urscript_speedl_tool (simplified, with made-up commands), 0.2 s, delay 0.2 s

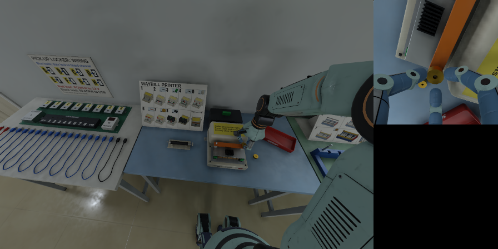R 297 551 324, 0 100 0, 26 0 96, 27, tips 0 -22 146, 19 11 147, -19 11 146. Base. Camera 692, 0 78 63, 100 0 0

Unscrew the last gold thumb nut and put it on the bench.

speedl(in_tool([0.000, 0.000, 0.000, 0.00, 0.00, 2.21]), a=5)
rq_move(206)
set_thumb([0.000, 0.000, 0.000])
set_index([0.000, 0.000, 0.000])
set_middle([0.000, 0.000, 0.000])
set_base([0.000, 0.000, 0.00])
